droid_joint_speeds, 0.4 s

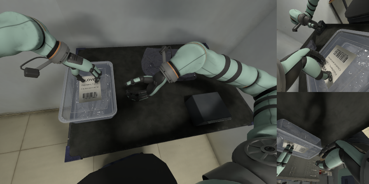R joints 42 73 -24 133 -83 66 -31, 399 -93 147, 18 98 -2, -42 6 -91, 18, tips 13 24 104, 18 54 105, 3 54 105. L joints 97 53 -75 98 134 -66 -27, 508 27 92, 1 0 -100, 21 98 0, 34, tips 13 -17 105, 18 -64 105, 4 -63 105. Torso joints 125. Base. Head -20 44. Camera 218 -29 461, 44 -24 -86, -33 -94 10

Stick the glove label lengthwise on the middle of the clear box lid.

[0.00, 0.00, 0.00, 0.00, 0.00, 0.00, 0.00, 0.79, 0.000, 0.000, 0.000, 0.000, 0.000, 0.000, 0.000, 0.000, 0.000, -0.04, 0.01, -0.01, 0.04, -0.06, 0.04, 0.00, 0.58, 0.000, 0.000, 0.000, 0.000, 0.000, 0.000, 0.000, 0.000, 0.000, 0.000, 0.000, 0.000, 0.000, 0.00, 0.00]
